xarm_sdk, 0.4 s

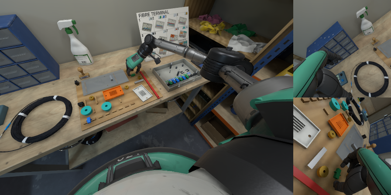R 594 -96 931, 27 8 -96, -25 97 1, 24, tips 15 20 125, 15 73 126, 6 44 74, -10 40 66, -21 39 59. L 361 378 1301, 0 -1 -100, -99 -16 0, 96, tips 15 12 123, 21 -106 124, 4 -106 125, -13 -107 122, -28 -104 102. Base. Head -18 52. Camera 94 -23 1366, 54 -19 -82, -30 -95 2
right.set_servo_cartesian([593.9, -96.4, 931.3, 179.5, 16.1, -165.9])
right.set_gripper_position(211)
right.move_thumb(15.0, 19.8, 124.8)
right.move_index(14.9, 73.4, 125.7)
right.move_middle(6.0, 43.8, 74.2)
right.move_ring(-9.7, 40.4, 65.7)
right.move_little(-21.4, 39.3, 59.4)
left.set_servo_cartesian([361.2, 378.0, 1301.4, -180.0, -0.4, -80.6])
left.set_gripper_position(850)
left.move_thumb(15.1, 12.0, 123.1)
left.move_index(21.1, -105.7, 124.2)
left.move_middle(4.0, -106.2, 125.3)
left.move_ring(-12.5, -106.9, 121.5)
left.move_little(-28.1, -104.4, 102.2)
base.move(0.0, 0.0, 0.0)
head.move(-17.6, 51.9)

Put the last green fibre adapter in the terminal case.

right.set_servo_cartesian([594.4, -96.3, 921.2, 179.5, 16.1, -165.9])
right.move_thumb(15.0, 20.3, 125.1)
right.move_index(14.6, 73.5, 125.7)
right.move_middle(5.7, 43.2, 73.9)
right.move_ring(-9.8, 40.5, 64.9)
right.move_little(-21.4, 38.9, 59.7)
left.set_servo_cartesian([361.0, 377.9, 1301.5, -180.0, -0.4, -80.6])
base.move(0.2, 0.0, 0.0)
